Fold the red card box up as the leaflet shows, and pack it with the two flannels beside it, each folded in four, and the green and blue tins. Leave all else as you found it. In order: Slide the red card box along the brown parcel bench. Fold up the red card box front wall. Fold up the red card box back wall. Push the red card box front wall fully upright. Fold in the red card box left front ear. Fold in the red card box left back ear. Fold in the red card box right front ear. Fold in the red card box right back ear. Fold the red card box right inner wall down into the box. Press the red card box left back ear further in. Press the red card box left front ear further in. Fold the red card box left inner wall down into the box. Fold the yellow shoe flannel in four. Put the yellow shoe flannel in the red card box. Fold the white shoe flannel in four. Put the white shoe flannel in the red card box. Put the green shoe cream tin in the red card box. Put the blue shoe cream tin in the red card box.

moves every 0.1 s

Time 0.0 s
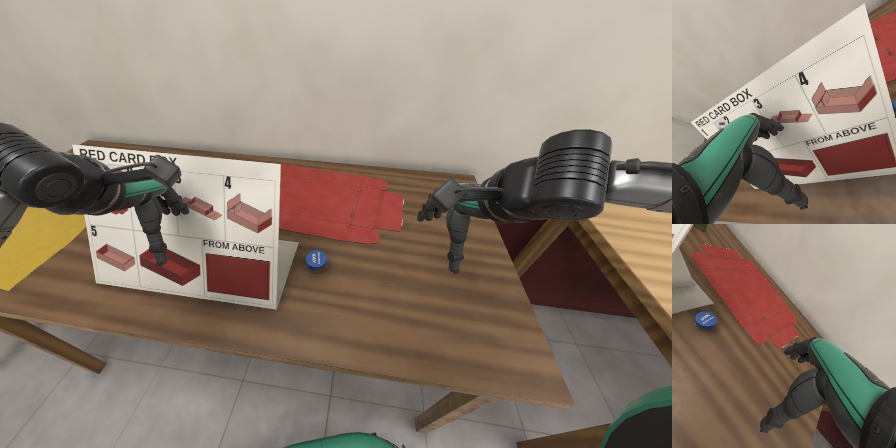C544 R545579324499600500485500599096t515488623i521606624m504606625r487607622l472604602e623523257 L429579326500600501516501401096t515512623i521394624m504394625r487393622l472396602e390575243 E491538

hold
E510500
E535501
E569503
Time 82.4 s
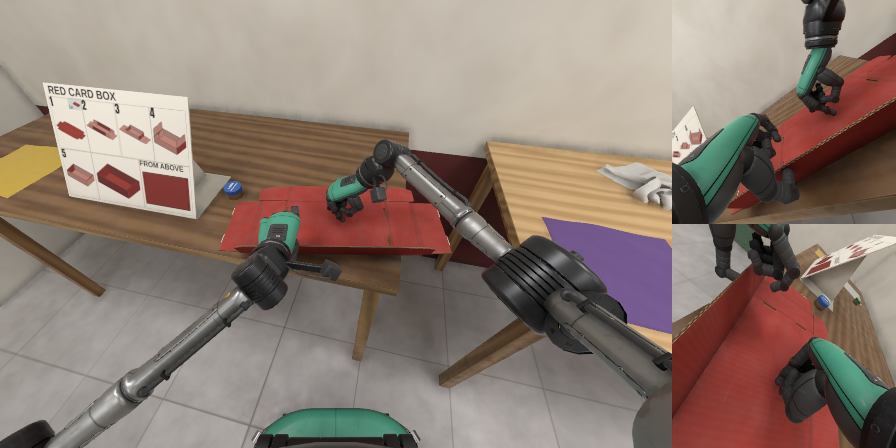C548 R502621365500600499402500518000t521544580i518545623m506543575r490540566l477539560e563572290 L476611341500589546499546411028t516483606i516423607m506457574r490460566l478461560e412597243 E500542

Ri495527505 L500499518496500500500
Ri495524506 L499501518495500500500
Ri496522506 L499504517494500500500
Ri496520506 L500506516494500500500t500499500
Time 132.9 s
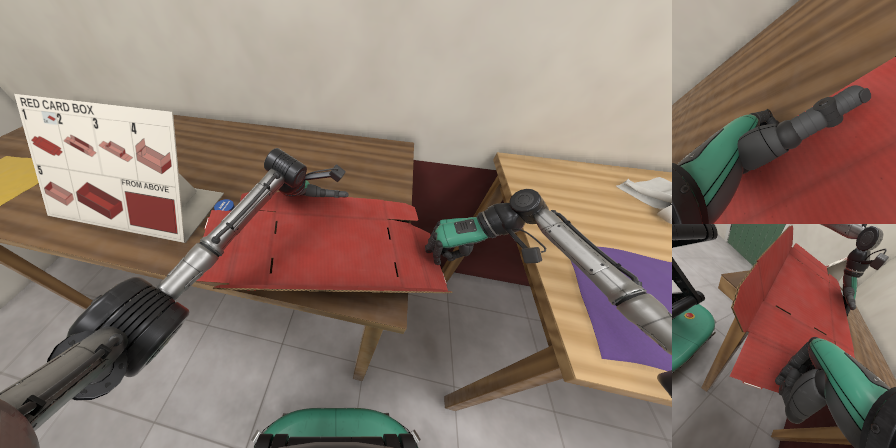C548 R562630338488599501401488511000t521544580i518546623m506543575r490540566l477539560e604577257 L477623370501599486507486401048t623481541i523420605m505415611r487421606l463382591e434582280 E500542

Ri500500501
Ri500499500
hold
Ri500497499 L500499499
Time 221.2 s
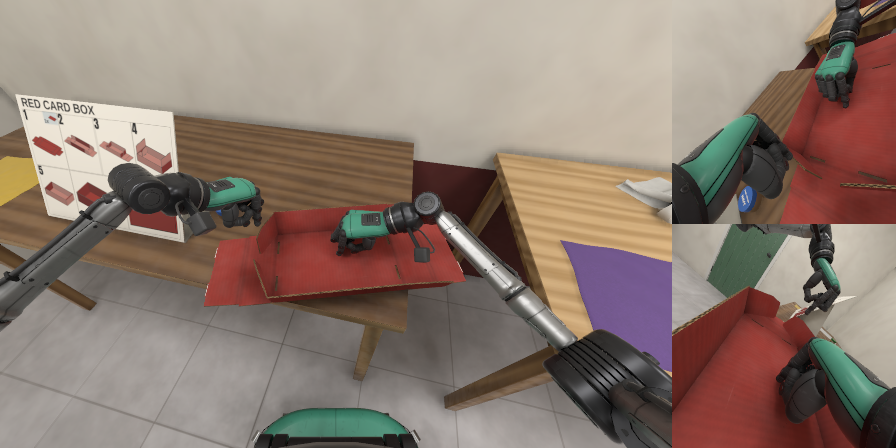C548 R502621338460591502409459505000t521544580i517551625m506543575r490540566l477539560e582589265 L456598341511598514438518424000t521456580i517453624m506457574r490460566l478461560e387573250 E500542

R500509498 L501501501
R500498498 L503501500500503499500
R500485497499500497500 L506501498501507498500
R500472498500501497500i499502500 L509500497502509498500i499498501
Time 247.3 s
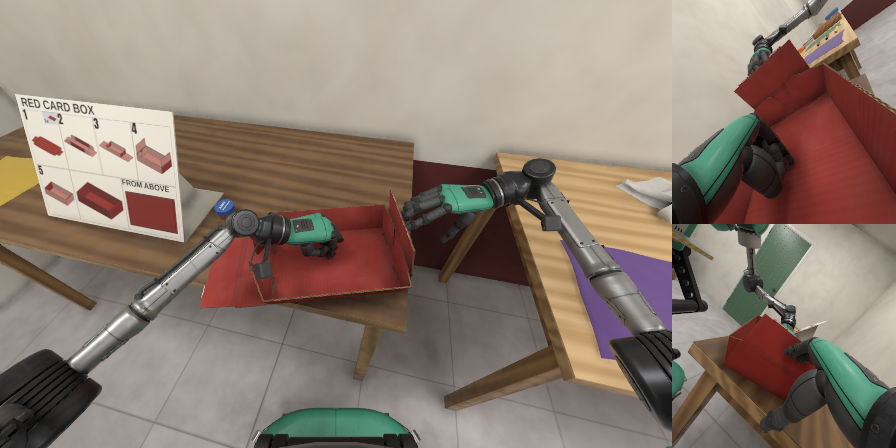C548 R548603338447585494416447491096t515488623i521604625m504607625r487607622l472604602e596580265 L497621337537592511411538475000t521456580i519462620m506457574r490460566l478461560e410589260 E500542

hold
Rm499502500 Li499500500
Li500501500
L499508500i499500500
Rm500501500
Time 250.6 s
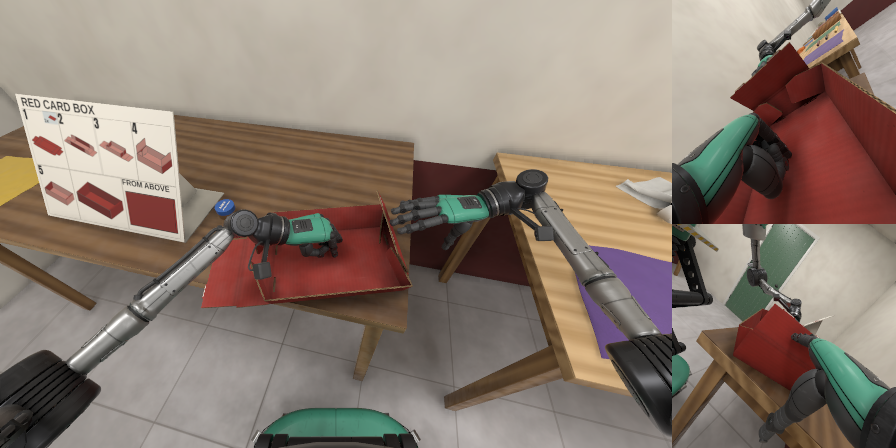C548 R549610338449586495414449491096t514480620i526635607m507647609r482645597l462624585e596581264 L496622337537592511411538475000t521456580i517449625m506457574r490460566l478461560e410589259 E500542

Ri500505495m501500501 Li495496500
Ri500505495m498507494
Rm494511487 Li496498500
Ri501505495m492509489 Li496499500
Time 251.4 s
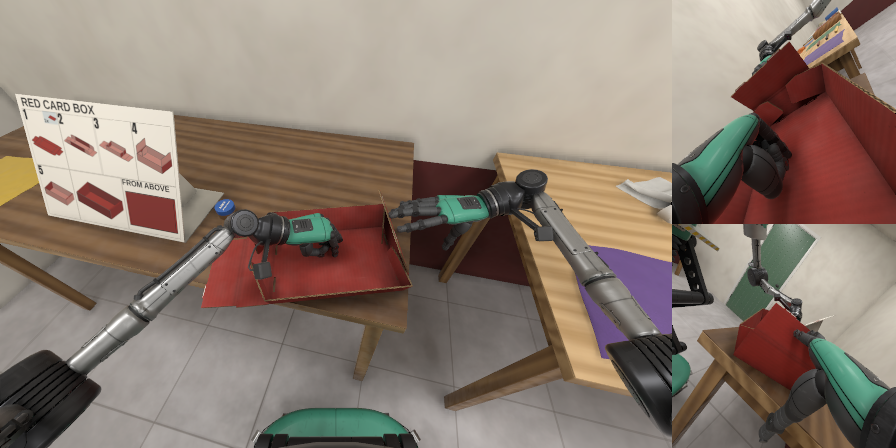C548 R549610338450586495414450491096t514480620i526641601m499657596r482645597l462624585e596581264 L496621337537592511411538475000t521456580i517449625m506457574r490460566l478461560e410589259 E500542

Rm511496507 Li496498500
R499501501i500502498m513495507l499502497 Li496499500
R497501500i500498502m512495506 Li496500500
R495500500m507491509 Li497501499
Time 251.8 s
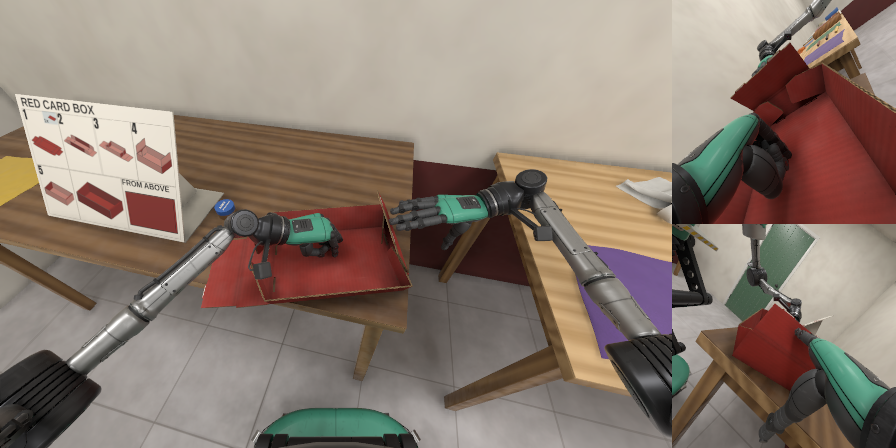C548 R548610338450586495414449491096t514480620i526641600m512653603r482645597l462624584e596581264 L496621337537592511411538475000t521456580i517450625m506457574r490460566l478461560e410589259 E500542

R493499500i500501499m499493507 Li497501499
R492499500i500504495m490499501e502499499 Li499505498
R492500499m487503496 Li498503499
R493499500i500502498m487505493 Li498504498
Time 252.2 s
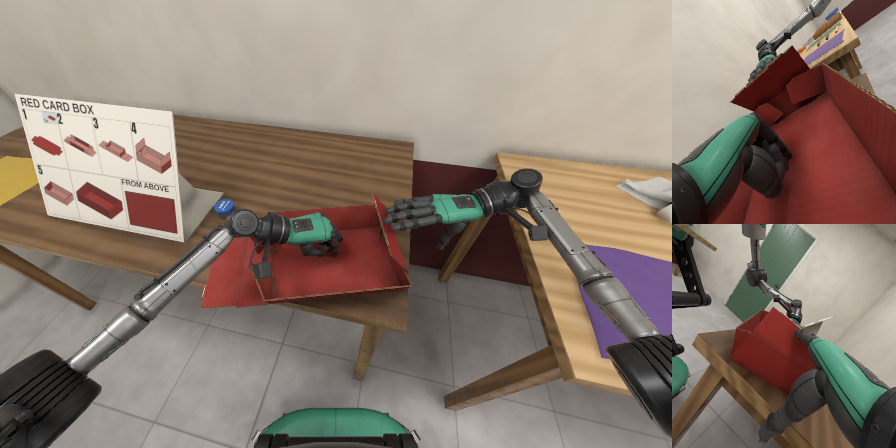C548 R546609337450586495414449491096t514480620i526642599m506651605r482645597l462624584e596581264 L497621337537592511411538475000t521456580i517451625m506457574r490460566l478461560e410589259 E500542

R492499501m487504492 Li499505498
R492499501m491504493 Li500507497
R494499500i500499501m498503498
R496499500m509496507 Li500508497
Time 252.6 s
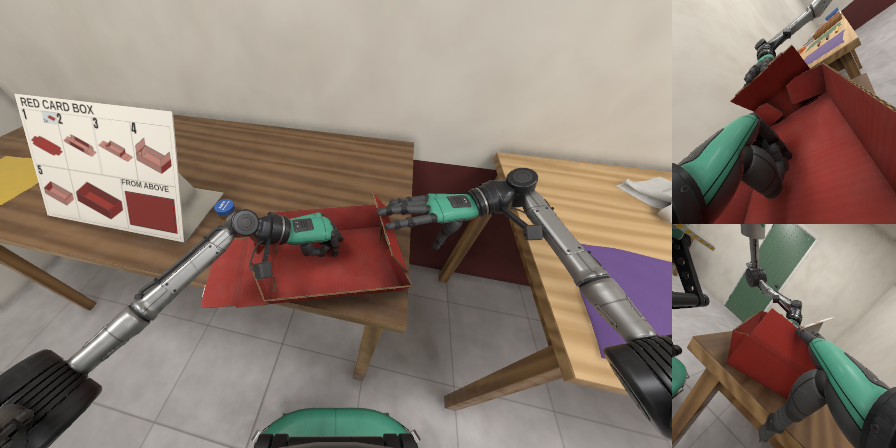C548 R543608337450586495414449491096t514480620i526643598m495658595r482644597l461624584e595581264 L497621337537592511411539475000t521456580i517451624m506457574r490460566l478461560e410589259 E500542

Ri500498501m513496507
Rm513490512r500500501 Li501509496
Ri500499501m513495505r500501500 Li501510496
Rm513500499
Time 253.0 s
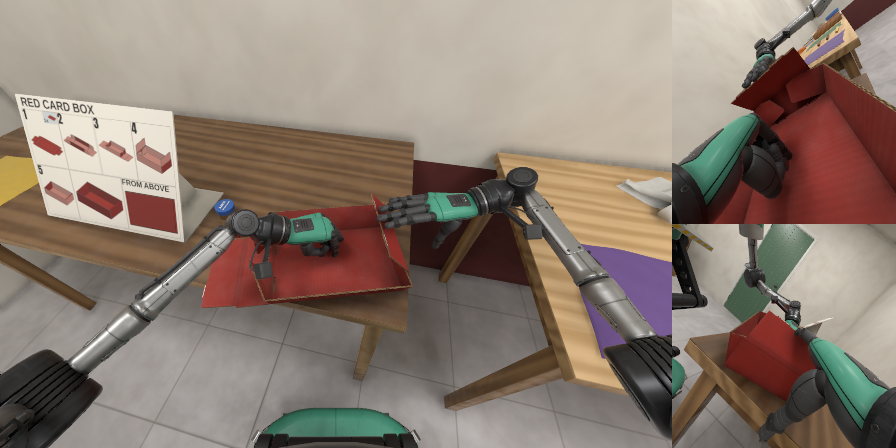C548 R542608337449586495414449491096t514480620i526641599m507654602r482645597l461625584e595582264 L497621337537592511411539475000t521456580i517452625m506457574r490460566l478461560e410590259 E500542

R500503500m508505493
Rm501505493r500499500 Li502511495
Ri500500499m490505493
Ri501500500m487502497 Li502511495
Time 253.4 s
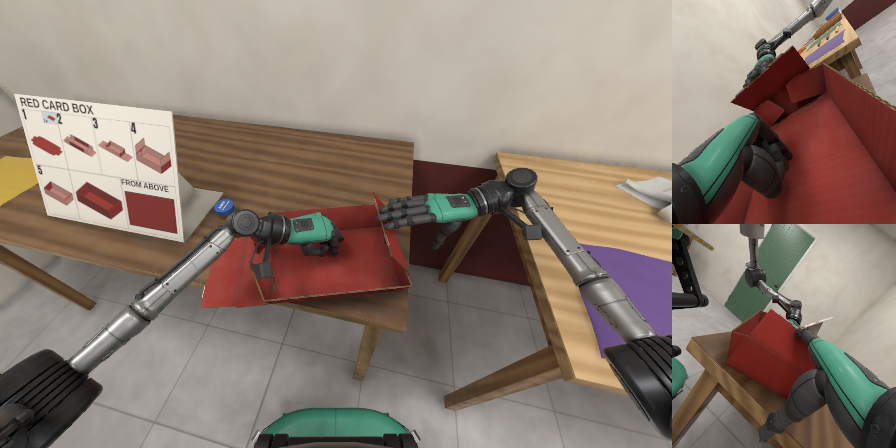C548 R542608337450586495414449491096t514480620i526642599m507659595r482645597l461625584e595582263 L497621337537592511411539475000t521456580i517453624m506457574r490460566l478461560e410590259 E500542

R499501501m493499502r500499501 L498509498i502510495
R498503501i501499502m499498503r501499502
R498505500i501498503m502499502r501498503
R498507500m503498502r501497504 Li501509496
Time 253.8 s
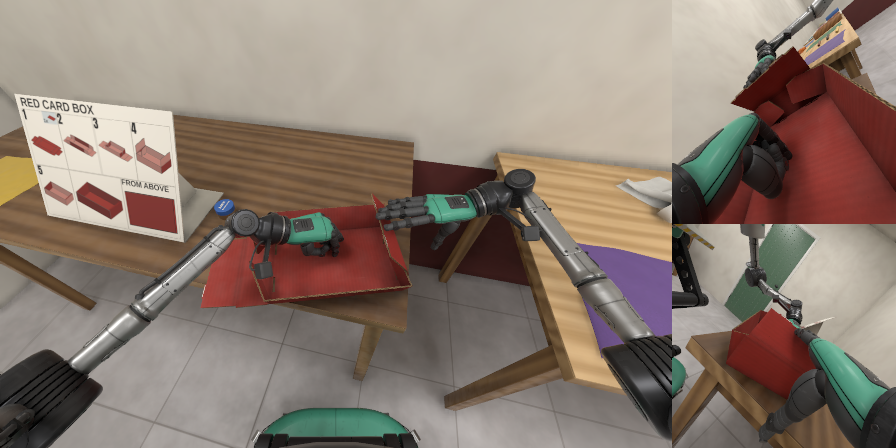C548 R542609337449586495414449491096t514480620i526642599m504658596r483645598l461625583e595582264 L497621337537592511411539475000t521456580i517452624m506457574r490460566l478461560e410590259 E500542

R497508500i501497503r500498503
R497508500i501500500m503495506
R497509500i501503496m501490512r499499501
R498510500i500504494m500488514r498502497
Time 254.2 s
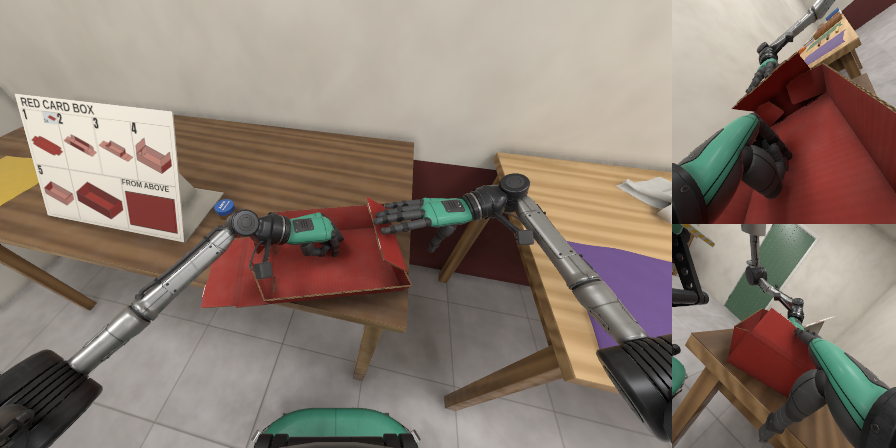C548 R541611337449586495415449491096t514480620i527643598m506656598r483644599l461625583e594583264 L497621337537592511411539475000t521456580i517452624m506457574r490460566l478461560e410590259 E500542

R497509500m498487514r498504494
R497509500i499502497m496487512r500501498l500500499
R497509500i500501498m495490509r501499501
R497508500m495493505
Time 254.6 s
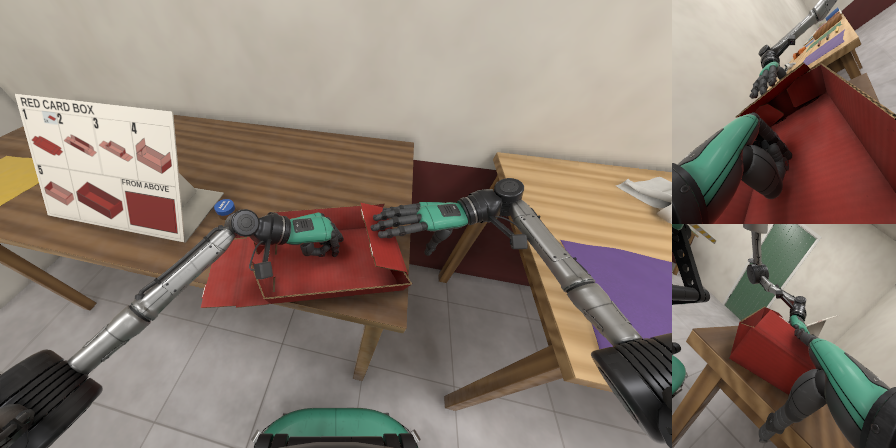C548 R540614337449586495415449490096t514480620i526642599m503649606r482645597l462623585e593583264 L497621337537592511411539475000t521456580i517452624m506457574r490460566l478461560e410590259 E500542

R498508500i500502498m496497502l499502497
R498508501m498500499
R498506501m499502499
Ri500499500m501499502
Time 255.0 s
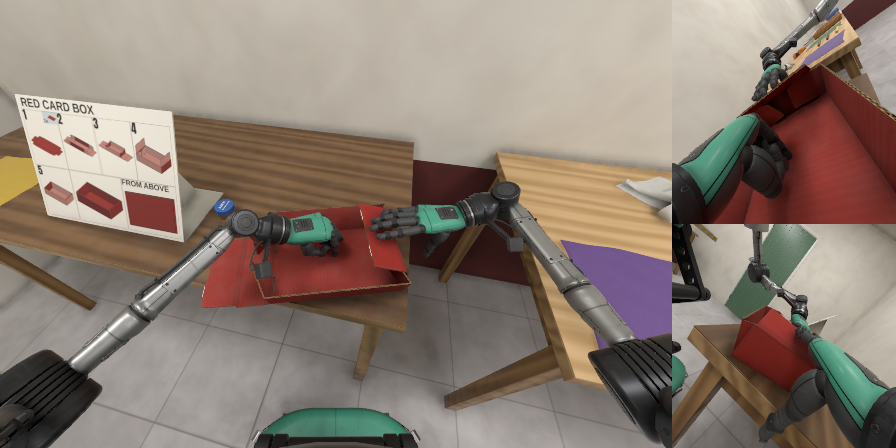C548 R539616337449586495415449490096t514480620i527644597m503653601r482645597l462624585e592584264 L497621337537592511411539475000t521456580i517452624m506457574r490460566l478461560e410590259 E500542

Rm502497505
Ri500500499m503495506
Ri501505494m503494507
R499503500500500498500i500505494m503496505
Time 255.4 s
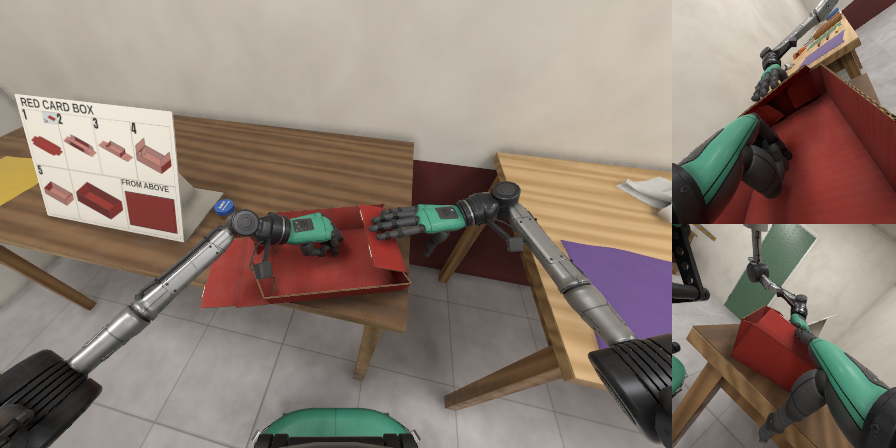C548 R539616337449586495415449491096t514480620i527642599m504653603r482645597l461624584e592584263 L497621337537592511411539475000t521456580i517452624m506457574r490460566l478461560e410590259 E500542

Ri500504494m503499501
Rt500499500i500501499m502498502
Rt500495497i498496504m502497502r501499501
Rt499489492i496493506m501488506r502495504l501501498
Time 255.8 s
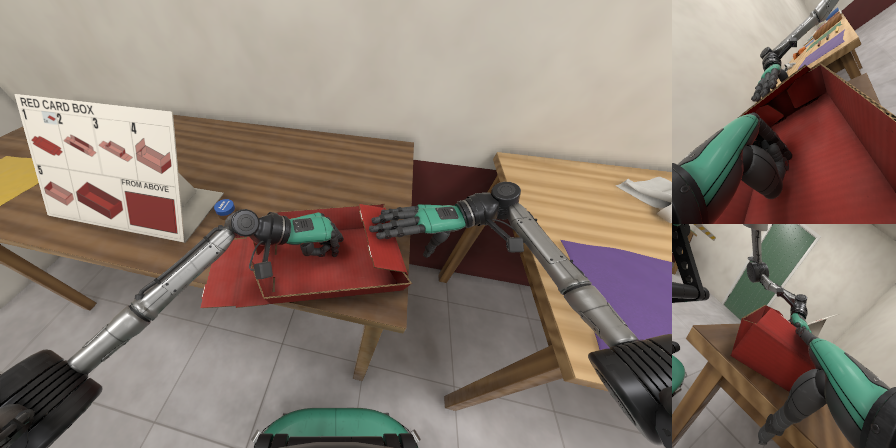C548 R539616337449586495415448491096t514477618i525643598m505653603r483644598l461624584e592584263 L497621337537592511411539475000t521456580i517452624m506457574r490460566l478461560e410590259 E500542

Rt500487489i495487510m500480507r504492505l504501499
Rt500489490i497489508m499478507r504492504l506501499
Rt501494493m499487503r503492503l506501498
Rt501497497i499494504m499492502r502494502
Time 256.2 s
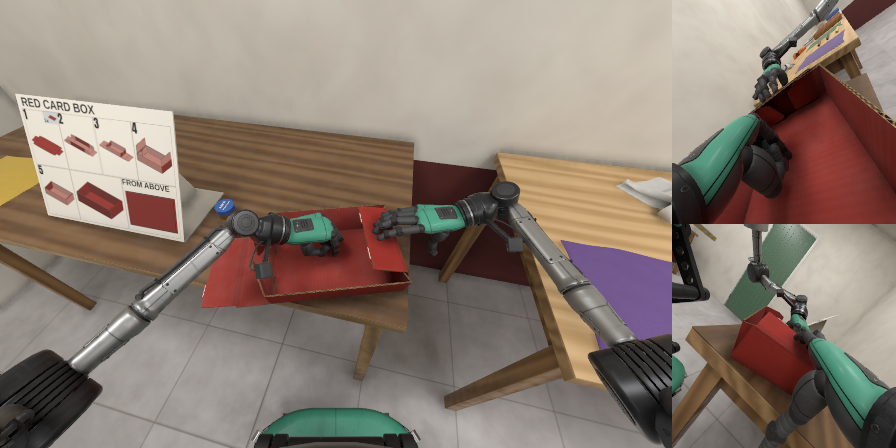C548 R539616337449586495415449491096t514464607i522634604m504639605r487634603l468624584e592584263 L497621337537592511411539475000t521456580i517451624m506457574r490460566l478461560e410590259 E500542

Ri499494504m500490503r501496501
Ri499493505m500488504
Ri499493505m500488504r500498501
Ri499493505r500498501
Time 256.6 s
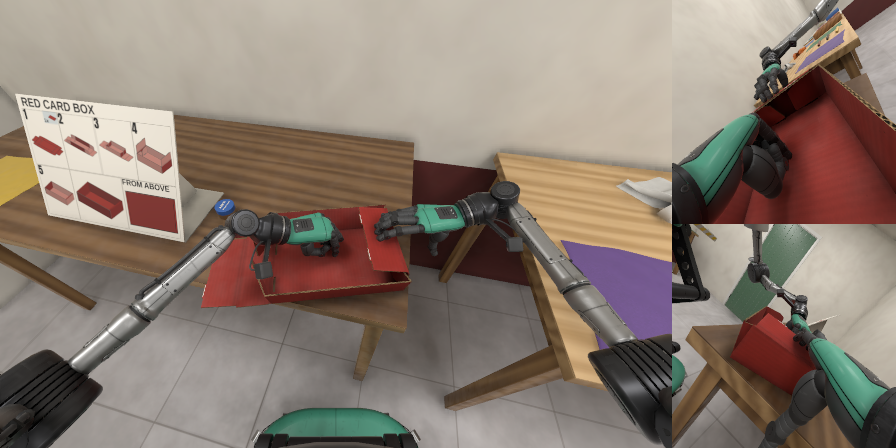C548 R539616337449586495415449490096t515464606i521632606m504632606r488631604l470623586e592584264 L497621337537592511411539475000t521456580i517451624m506457574r490460566l478461560e410590259 E500542

Ri499493504m500491504r500499501
R501504501m500492505
R501503501t500504504i500492506m500492507r500496504l502495506
R500502501t500510508i500489509m500489510r500491508l502490510
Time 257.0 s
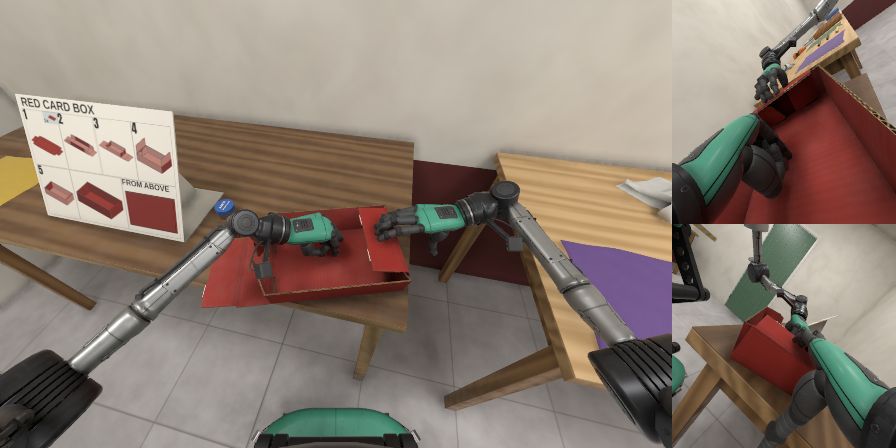C548 R539615337449586495415449490096t515466609i521629608m504630609r488628607l471619590e592584264 L497621337537592511411539475000t521456580i517451624m506457574r490460566l478461560e410590259 E500542

R499500500t500512509i500488510m500488511r500489509l501488511
R498499500500501497500t500510507i500486510m500487510r500488509l500488509
R497499500500501496500t500507504i500485510m500485509r500487509l500495504
R497499500499500496500i500484510m500484509r500486508l500497502
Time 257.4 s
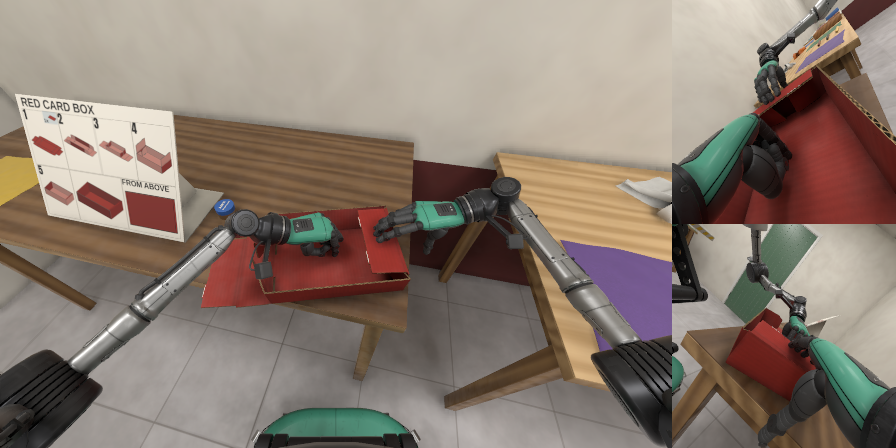C548 R537613337450586496414450490096t515478617i521618618m504620619r488616617l472605602e593584263 L497621337537592512411539475000t521456580i517451624m506457574r490460566l478461560e410590260 E500542

R496500500499500496500t500503502i500489506m500485508r500492504
R496502500499500496500t500504503i500489505m500491504r500492503l500499501
R496502500499500496500t500506504m500491503
R495502500500500495500t500503502i500494502m500495501
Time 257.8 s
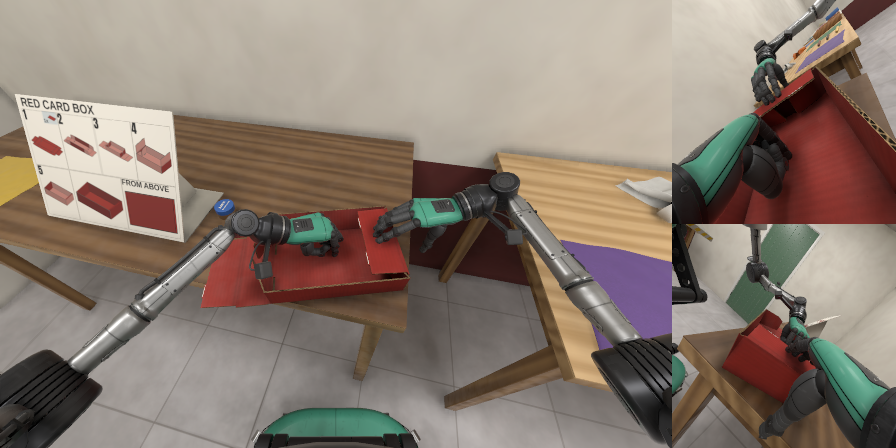C548 R536611337452587495413451490096t515483621i521610622m504612623r488609620l472604602e593583264 L497621337537592512411539475000t521456580i517452624m506457574r490460566l478461560e410590259 E500542

R495502500500500495500t500511502i499488504m500490503
R495503500500500495500t500524504i499483505m500488503
R495504500500500495500t500527503i499482505m500487503
R495506500499500495500
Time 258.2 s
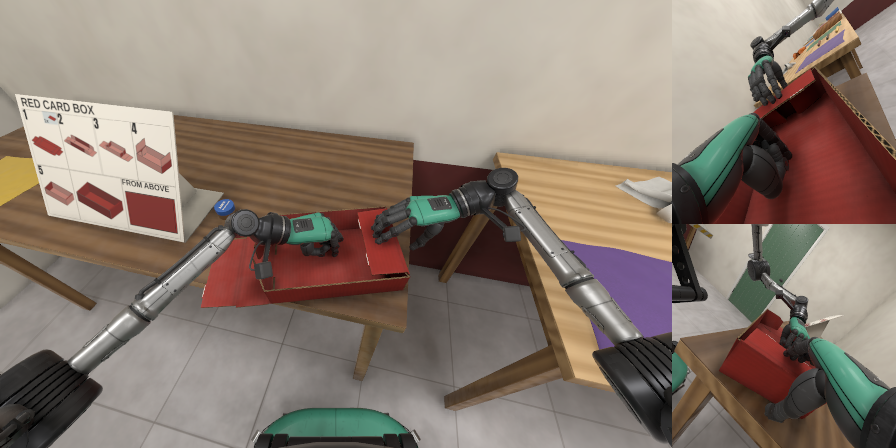C548 R534610337455589496411455490078t515509625i521600626m504603626r488607621l472604603e593583264 L497621337537592512411539475000t521456580i517452624m506457574r490460566l478461560e410590260 E500542

R496506501499501495500t500485499i500502500m500499500r500497500l500499501
R497507501500501495500t500477498i500507498m499505500r500500501l500501499 L499510499
R497507500500500495500i500508497m499506499r500501500
R497506500i500505498 Li502510496
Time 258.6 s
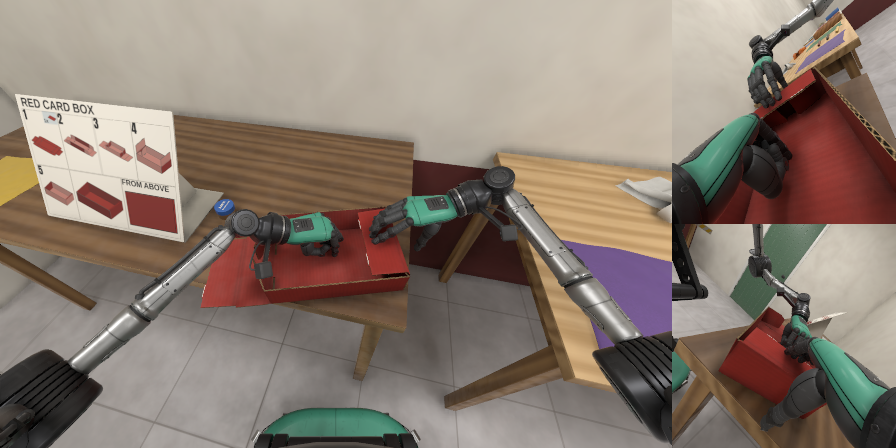C548 R534610336458591496410458490096t515489623i521606624m504608625r488607622l472604602e593583264 L497621337537592511411539475000t521456580i517452624m506457574r490460566l478461560e410590260 E500542

Ri500503499l500499501
L498509498
Rm500498501l500500501 Li502512495
L499509498
Ri500499501m500497502l500501499 Li502513494
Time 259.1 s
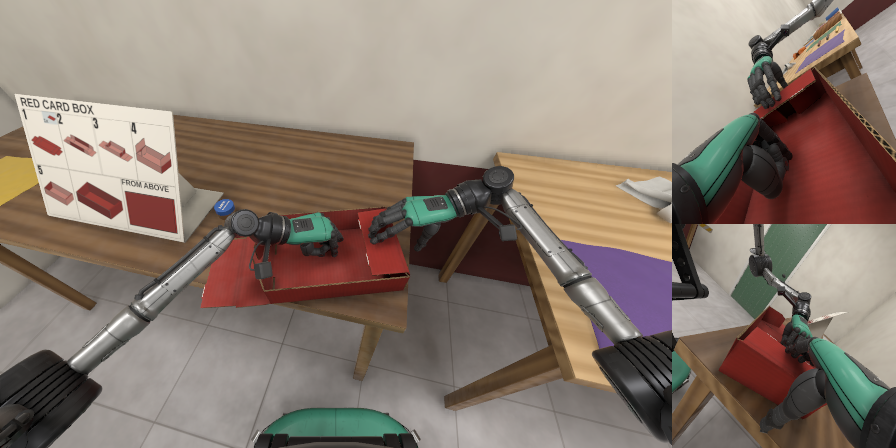C548 R533610336458591496410458490096t515488623i521609623m504610624r488607621l472603603e593583264 L497621337537592512411539475000t521456580i517453624m506457574r490460566l478461560e410590259 E500542

Rt500503501i500494502m500494501r500495500l500497502 Li503513494
R498503500499500497500t500509501i500488502m500489501r500489500l500493504 Li502513494
R498503500499500495500t500510501i500488502m500486501r500487500l500490505
R498504500500500494500t500510500i500491501m500489501r500487500l500490504 Li503513494
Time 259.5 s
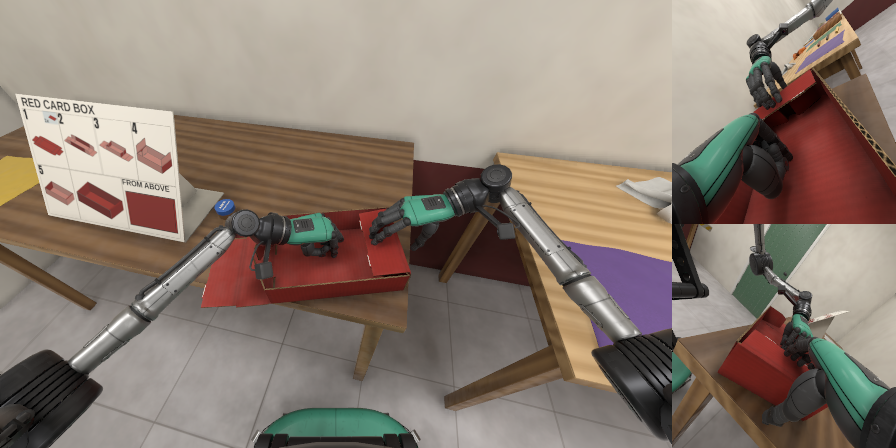C548 R533610336461592496409461490089t515498624i521601624m504602625r488596621l473593608e593583264 L497621337537592511411539475000t521456580i518455624m506457574r490460566l478461560e410590260 E500542

R499504501500500495500t500511500i500492501m500490501r500487500l500496502 Li503512494
R499504501500500495500t500502500i500495501m500498500r500498501l500503499
R499503501500500494500t500504501i500494502m500499501r500501501 Li502510495
R498503500500501494500t500504500i500493501m500496500r500498500 Li503512494
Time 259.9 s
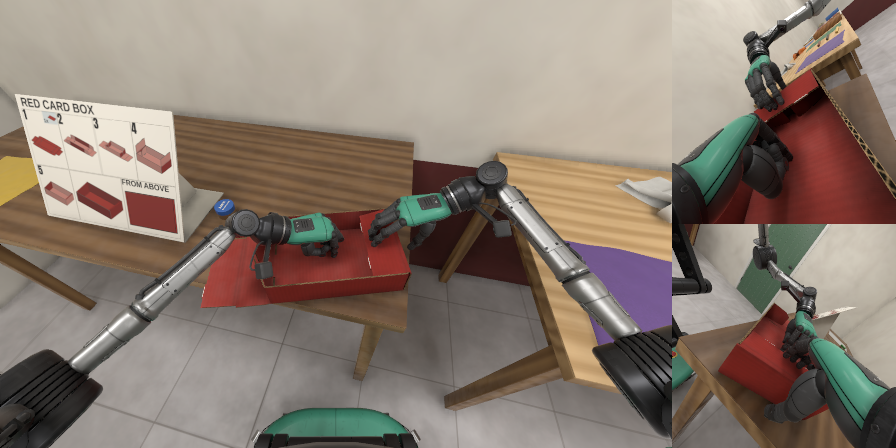C548 R532610336466594497406466490079t515504625i521597625m504599625r488593622l472594608e593582265 L497621337537592511411539475000t521456580i518455623m506457574r490460566l478461560e410590259 E500542

R498503500500501494500t500507500i500490501r500499500l500497501
R499503501500500494500r500499500
R499504501500500494500r500499500
R499505501500500493500
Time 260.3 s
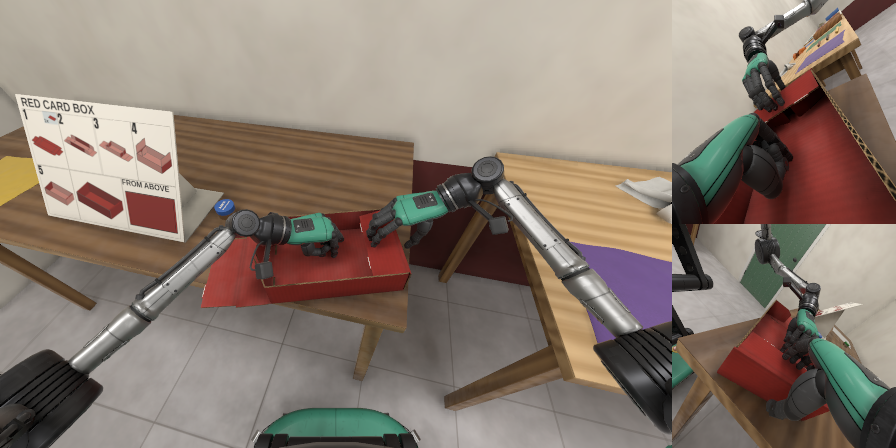C548 R531610336472596498405472490070t516510625i521594625m504596624r488591621l472590609e594581266 L497621337537592511411539475000t521456580i518455623m506457574r490460566l478461560e410590260 E500542

R500506501500500493500t500504500i500491500m500495501l500498501
R500508500500500494500t500506500i500490500m500494501r500498500
R500509500500501493500t500507500i500489501m500493501l500497500
R500509501499501493500t500507499i500488500m500492501r500498500
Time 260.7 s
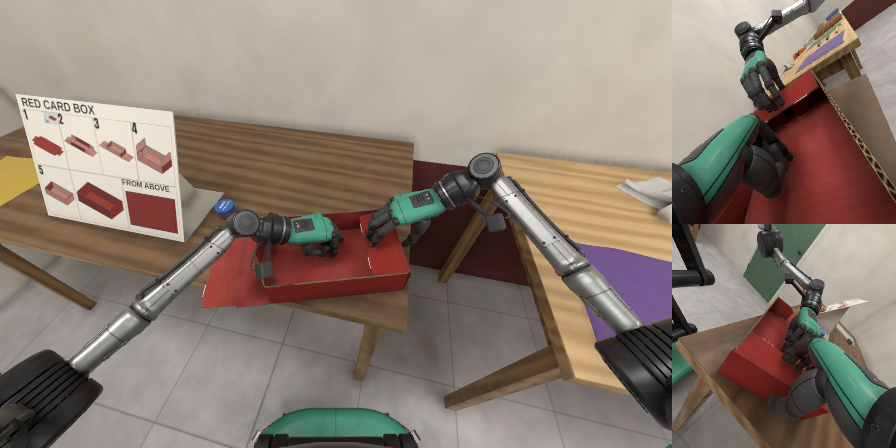C548 R531609336478597499403478490062t516516625i521592625m504594624r488589621l473587610e594581267 L497621337537592511411539475000t521456580i518455623m506457574r490460566l478461560e410590260 E500542

R500510501499500493500t500507499i500487500m500491501r500498500
R501512501499500493500t500508499i500486500m500490501r500498500
Rt499490500i500493500m500490501r500497500 L498510500
Ri499493501m500489502
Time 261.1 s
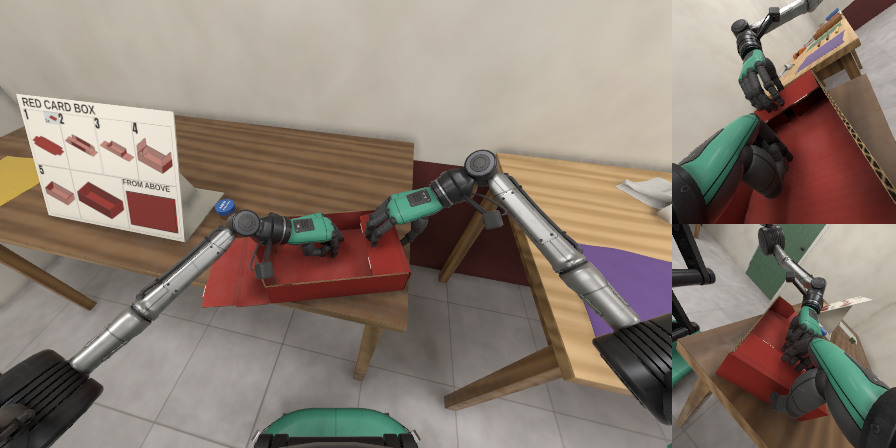C548 R530609337480598499403480489059t515517624i521589625m504592624r488586621l472587609e594580268 L497621337537592511411539475000t521456580i518455623m506457574r490460566l478461560e411590260 E500542

R504513501499500495500i499492501m500488502
Ri499491500m500487501
Ri500490500m500485501
Ri500489500m500484500
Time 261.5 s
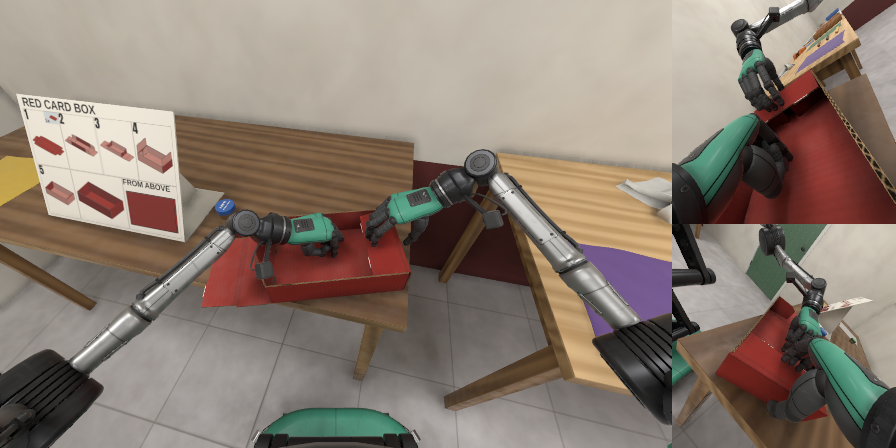C548 R530608337480598499403480489065t515510624i521588625m504591625r488585621l472587609e594580268 L497621337537592511411539475000t521456580i518455623m506457574r490460566l478461560e411590260 E500542

R504514501i500489500m500483500
R504513501i500489500m500482500
R505512501499501494500i500489500m500482500
R505511501i500489500m500481500
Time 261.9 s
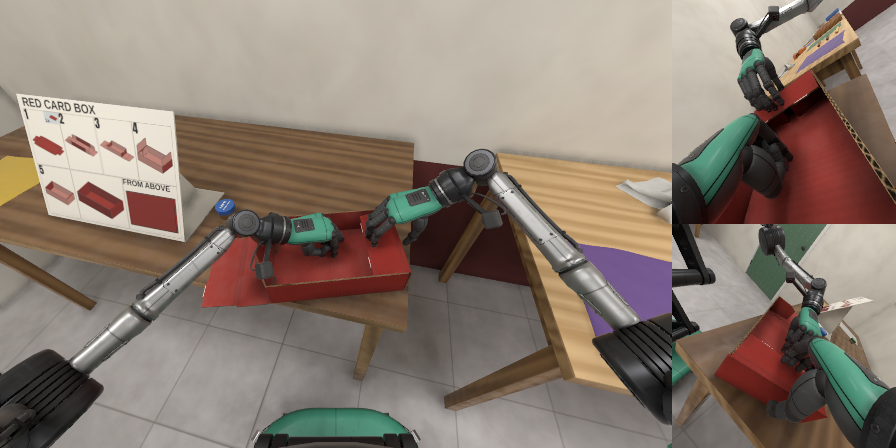C548 R530608336481598499402481489063t515510624i521586625m504589625r488585621l472587609e594580268 L497621337537592511411539475000t521456580i518455623m506457574r490460566l478461560e411590260 E500542

R506510501498501494500i500489500m500481499
R506509501498501494500m500480499
R506508501498501494500
R507508502499501494500m501479498
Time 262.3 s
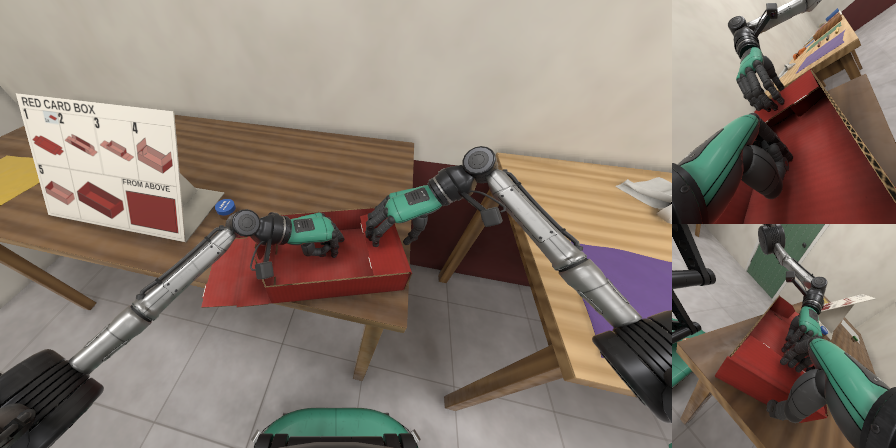C548 R530607336483598498402482490061t515510624i521583626m503588627r488585621l472587609e594579268 L497621337537592511411539475000t521456580i518455623m506457574r490460566l478461560e411590260 E500542

R508508502m501479497
R509508502m501478496
R510509502498501496500i499494499
R511509502i499496499m500480495
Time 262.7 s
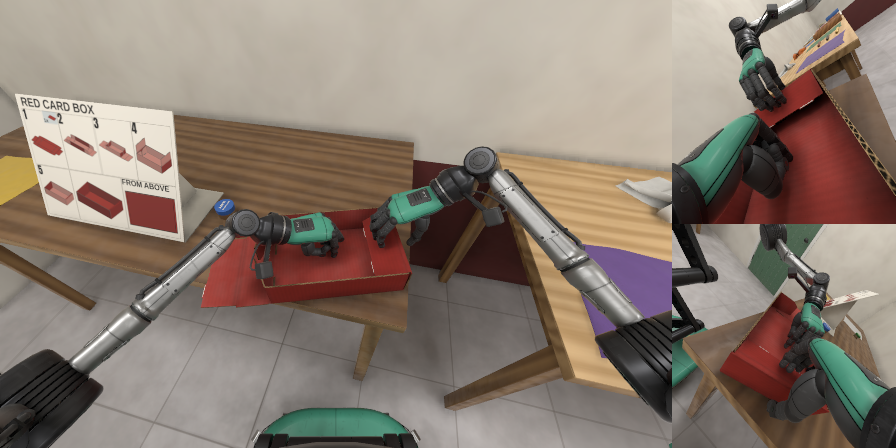C548 R532609336485599497402485490051t515510624i521576625m504575625r488585621l472587609e594579268 L497621337537592511411539475000t521456580i518456623m506457574r490460566l478461560e410590260 E500542

R507503502i500506500m500491497
R507502502i501508501m500493498
R507502502m500496498 L497509499
R507502502m500496499
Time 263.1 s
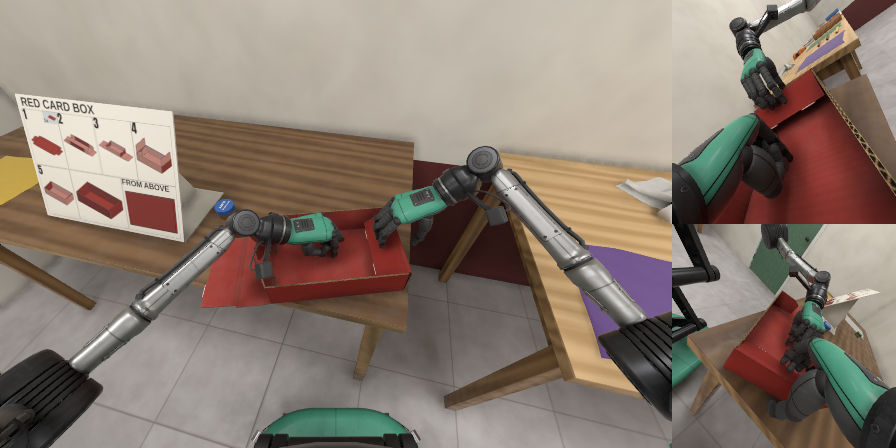C548 R533609336486599497401486490056t515510624i521584626m504578624r488585621l472587609e595579268 L497621337537592511411539475000t521456580i518456623m506457574r490460566l478461560e411590260 E500542

Rm500497499
R504502501m500496499
Rm500497499
hold
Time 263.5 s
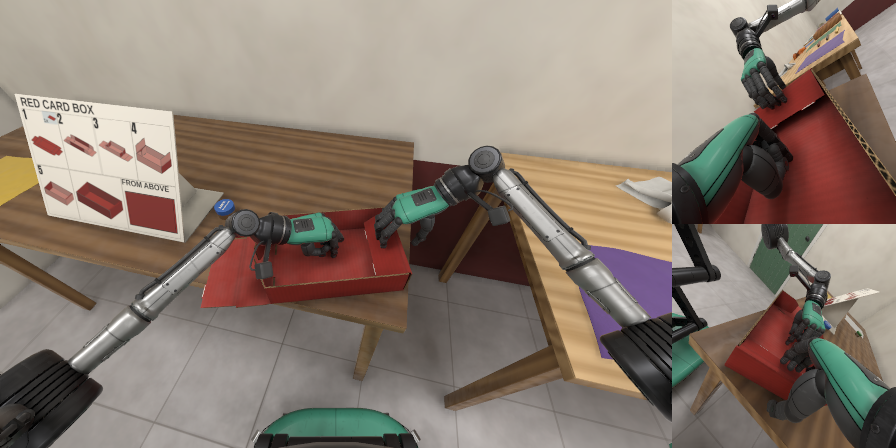C548 R534609336486599497401486490058t515510624i521584626m504581625r488585621l472587609e595578268 L497621337537592511411539475000t521456580i518456623m506457574r490460566l478461560e410590259 E500542

Rm500497500
Rm500497500
R501502501t500506500i500497499m500499500r500495500l500494500
R499503501500500498500t500511501i500491500m500500501r500490500l500489500
R498504501t500513501i500488500m500500501r500488500l500487500
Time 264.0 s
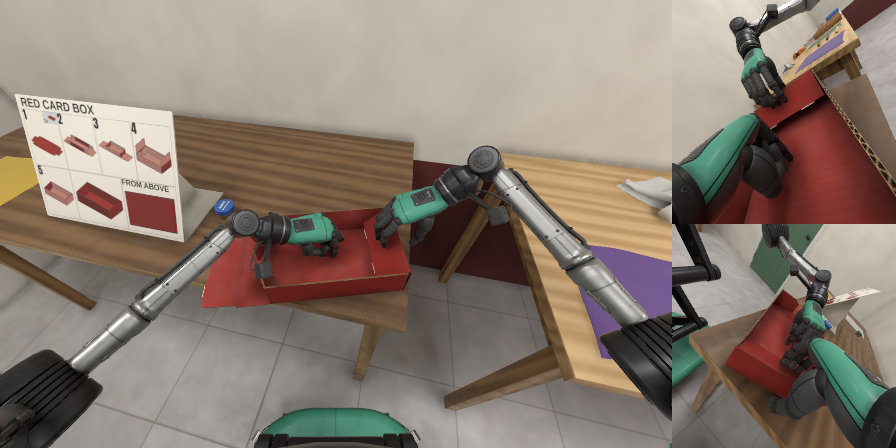C548 R534609336487599498401487490052t515515624i521581625m504582625r488580621l472580609e595578268 L497621337537592511411539475000t521456580i518456623m506457574r490460566l478461560e410590259 E500542

R497505501501500497500t500511500i500501500r500488500l500487500
R498505501t500504500i499498500m500499500r499500500l501500500
R499506501500501497500t501503498i499497499m500497499r500499500l500504500
R499507501500501496500t501504498i500493499m500495499l500503500
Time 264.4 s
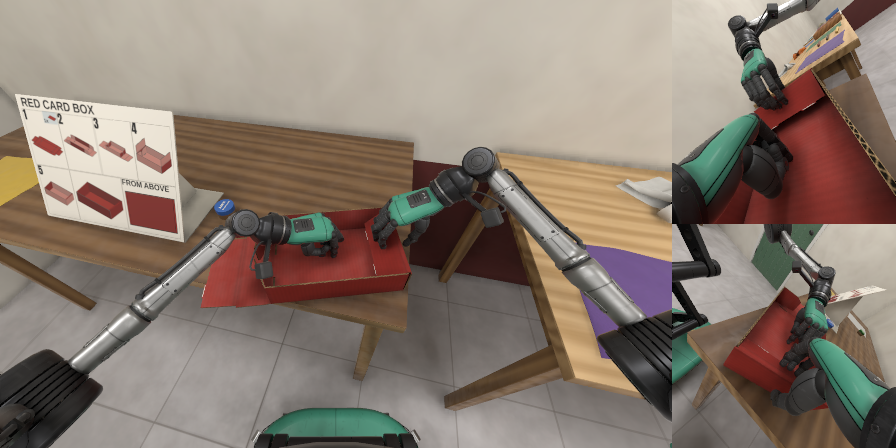C548 R533610336490600499401490490039t515525624i521577625m504580625r488575622l472575609e594579268 L497621337537592511411539475000t521456580i518456623m506457574r490460566l478461560e410590260 E500542

R498506501500500496500r500499500l500499500
R499506501500500496500t500502500i500495500r500499500
R500506501
R500507501500500497500r500499500
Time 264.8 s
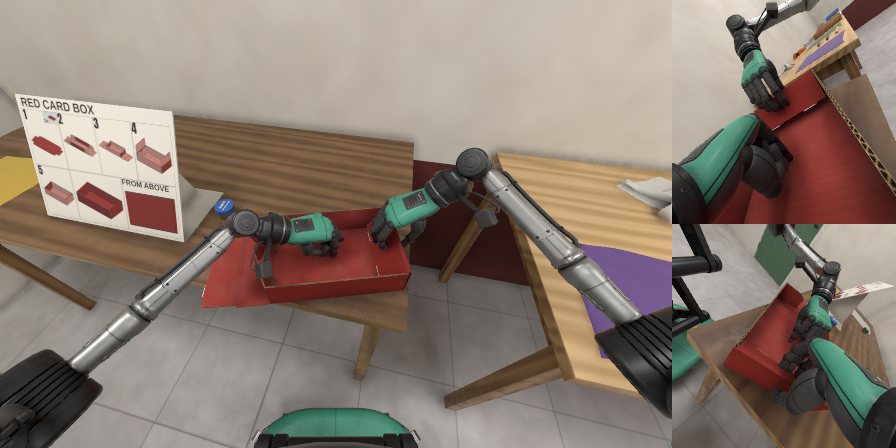C548 R532611336494600500401494490033t516528623i521574625m504577625r488574622l473574609e594578269 L497621337537592511411539475000t521456580i518456623m506457574r490460566l478461560e410590260 E500542

R500507501500500496500
R500506501500500496500
R501505501500500497500r500499500
R501505501500500497500
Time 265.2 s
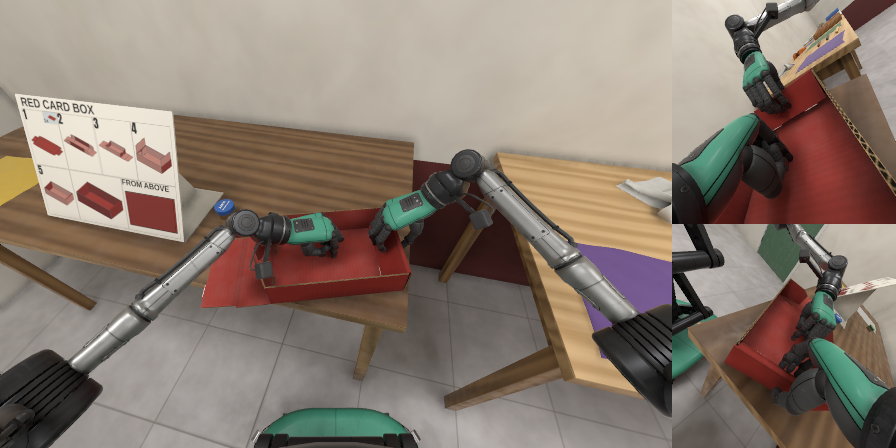C548 R532612336498600500401498490033t516528623i521574625m504577625r488573622l473574609e594578269 L497621337537592511411539475000t521456580i518456623m506457574r490460566l478461560e410590259 E500542

hold
R500504501500501498500
hold
R501503500t500502500i500496500m500498500l500498500
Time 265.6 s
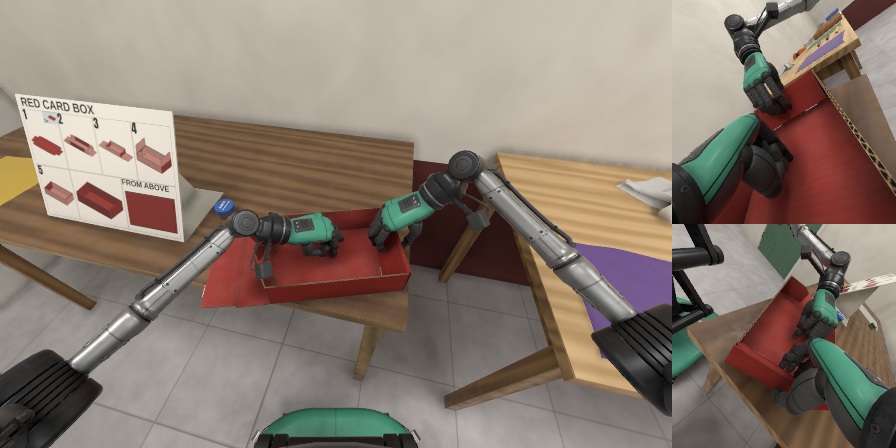C548 R532613336500600500400500491032t516528623i521574625m504577625r488573622l473573609e593578270 L497621337537592511411539475000t521456580i518456623m506457574r490460566l478461560e410590259 E500542

hold
Ri500496500r500499500
hold
hold
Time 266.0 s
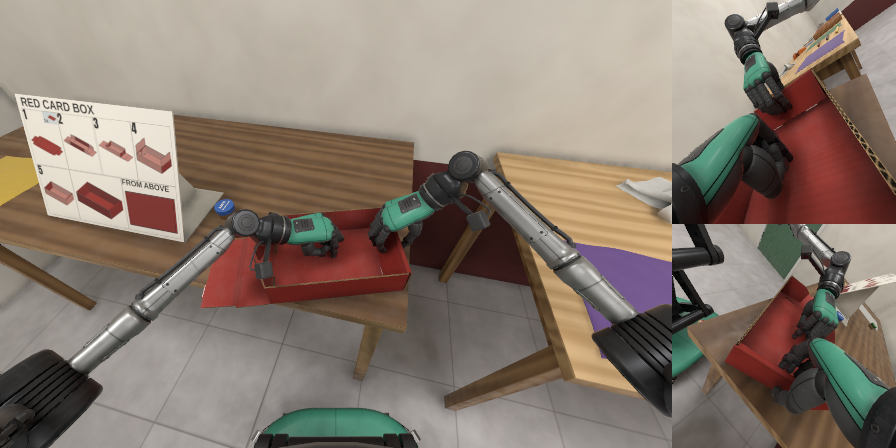C548 R532613336500600500400500491029t516530623i521573625m504575625r488572622l472572609e594578269 L497621337537592511411539475000t521456580i518456623m506457574r490460566l478461560e410590259 E500542

hold
Rr500499500
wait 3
R501503501
R502504501t500502499i500495499m500498500l500498500
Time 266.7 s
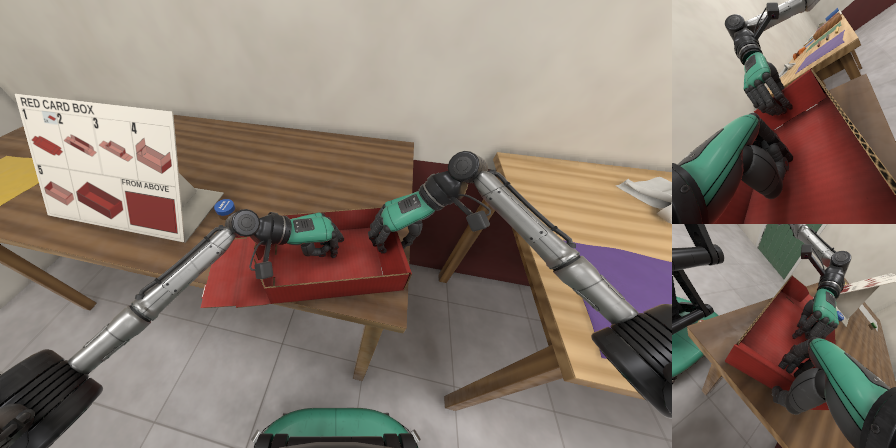C548 R532613336500600500400500491029t516530623i521572625m504575625r488572622l472572609e593578269 L497621337537592511411539475000t521456580i518456623m506457574r490460566l478461560e410590259 E500542

hold
R502504501t500501500r500499500
R501504501
R501504500
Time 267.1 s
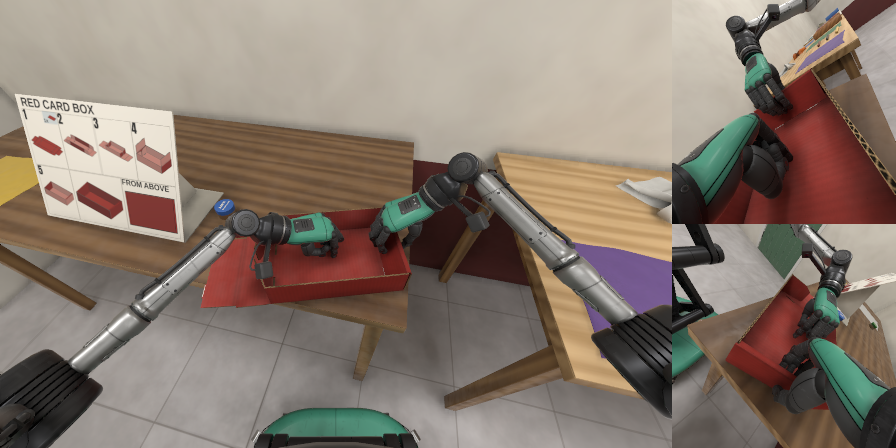C548 R532614336500600500400500491026t516531623i521571625m504573625r488571622l472570609e593579269 L497621337537592511411539475000t521456580i518456623m506457574r490460566l478461560e410590259 E500542

Rr500499500
R502503501i500497500
hold
Rt500501500i500496500m500499500l500499500
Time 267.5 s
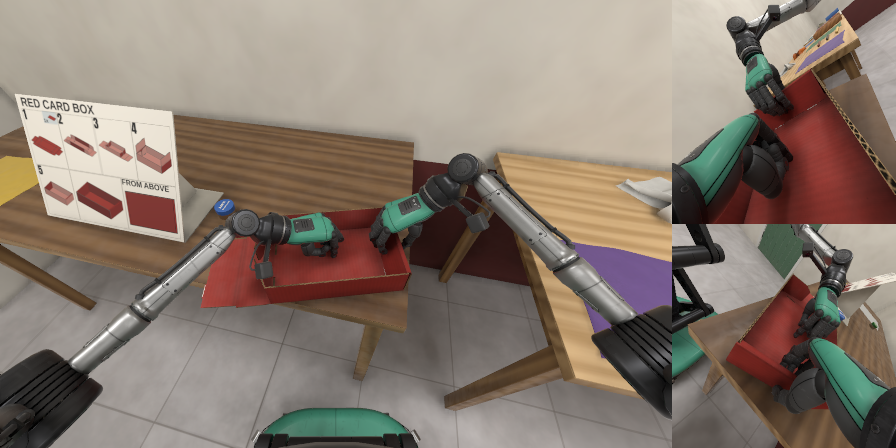C548 R532614336500600500400500491026t516531623i521570625m504573624r488571622l472570609e593579269 L497621337537592511411539475000t521456580i518456623m506457574r490460566l478461560e410590259 E500542

hold
Rt500501500
Rt500503499i500495499m500498500r500499500l500499500
Rt500504499
